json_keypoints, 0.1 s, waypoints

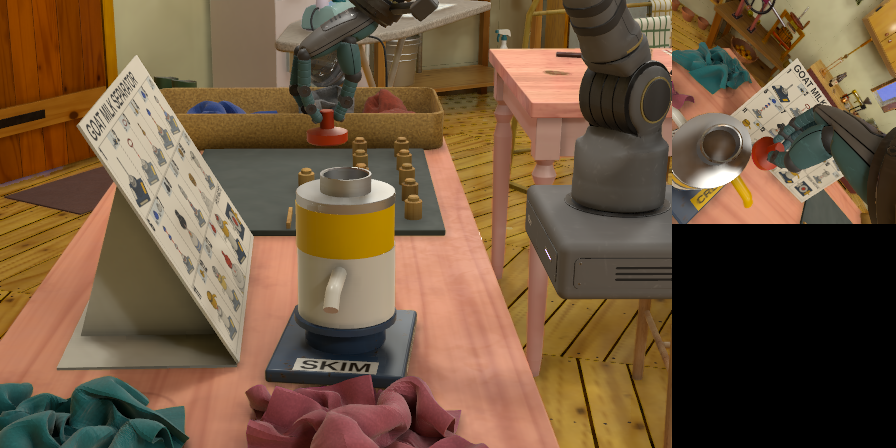R 476 351 1083, 0 -4 -100, 100 7 0, 11, tips 13 26 104, 18 50 105, 4 49 105. Base. Camera 459 1557 1343, 1 -95 -31, -100 0 0
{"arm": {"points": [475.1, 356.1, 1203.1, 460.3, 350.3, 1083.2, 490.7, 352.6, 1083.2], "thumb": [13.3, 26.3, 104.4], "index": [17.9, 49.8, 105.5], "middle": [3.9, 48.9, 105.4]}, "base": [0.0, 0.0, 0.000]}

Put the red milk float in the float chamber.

{"arm": {"points": [454.5, 408.0, 1195.2, 445.2, 402.3, 1075.2, 465.1, 404.2, 1075.3], "thumb": [12.7, 29.1, 104.4], "index": [17.6, 47.3, 105.4], "middle": [4.0, 47.4, 104.7]}, "base": [0.0, 0.9, 0.000]}
